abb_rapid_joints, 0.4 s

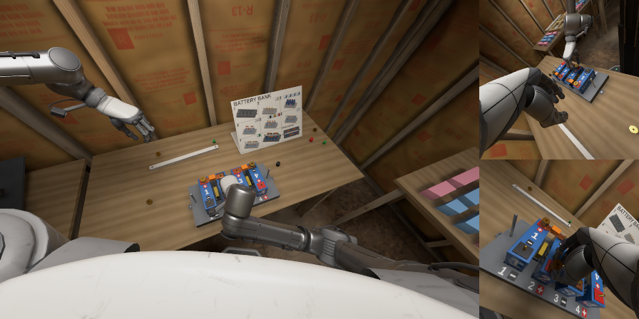R joints 19 12 -74 121 -10 -92 56, 381 83 127, 0 0 -100, 91 42 0, 19, tips 16 32 134, 26 68 135, 4 68 134, -11 46 60. L joints 79 97 -89 113 137 -57 -75, 485 401 333, 0 -1 -100, -3 100 -1, 28, tips 15 -29 134, 26 -73 136, 7 -72 135, -11 -43 71. Torso joints 924. Base. Head 5 55. Camera 126 10 762, 57 5 -82, 9 -100 0
T_ROB_R: MoveAbsJ [18.7,12.0,-74.1,120.5,-10.4,-91.9,56.1], vmax, fine, tool0;
T_ROB_R: g_MoveTo 19.5;
T_ROB_R: Set_thumb [15.6,32.1,133.7];
T_ROB_R: Set_index [26.3,67.9,134.8];
T_ROB_R: Set_middle [4.5,67.7,134.3];
T_ROB_R: Set_ring [-11.0,46.3,60.1];
T_ROB_L: MoveAbsJ [79.4,96.5,-89.4,113.1,137.0,-56.8,-74.5], vmax, fine, tool0;
T_ROB_L: g_MoveTo 27.7;
T_ROB_L: Set_thumb [15.0,-28.8,134.0];
T_ROB_L: Set_index [26.0,-73.1,135.5];
T_ROB_L: Set_middle [6.9,-72.4,135.0];
T_ROB_L: Set_ring [-10.8,-43.4,71.0];
Set_torso [924.0];
Set_base [0.0,0.0,0.0];
Set_head [5.3,55.1];

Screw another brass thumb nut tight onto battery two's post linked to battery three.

T_ROB_R: MoveAbsJ [19.5,12.4,-74.0,121.3,-8.8,-91.8,54.5], vmax, fine, tool0;
T_ROB_R: g_MoveTo 23.8;
T_ROB_R: Set_thumb [15.5,30.4,132.6];
T_ROB_R: Set_index [26.4,71.5,134.7];
T_ROB_R: Set_middle [4.6,70.0,134.3];
T_ROB_R: Set_ring [-11.0,45.5,60.7];
T_ROB_L: Set_thumb [14.9,-29.0,134.0];
T_ROB_L: Set_index [26.0,-73.0,135.5];
T_ROB_L: Set_middle [7.2,-73.0,135.2];
T_ROB_L: Set_ring [-10.8,-43.6,70.7];
Set_head [5.4,55.1];
